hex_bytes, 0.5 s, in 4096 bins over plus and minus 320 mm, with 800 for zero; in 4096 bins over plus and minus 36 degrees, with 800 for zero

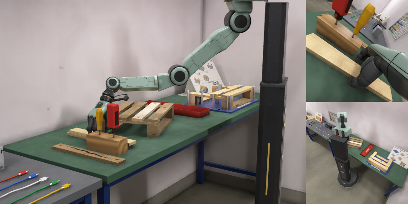R -264 612 2101, 0 100 0, -58 0 -81, 69, tips 19 12 149, 30 100 150, 9 100 150, -13 48 79. Base. Camera 1496, 0 21 98, 100 0 0

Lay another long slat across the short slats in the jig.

8027FF8068008008007E480082E8008007D58008007D4800800800800800800800
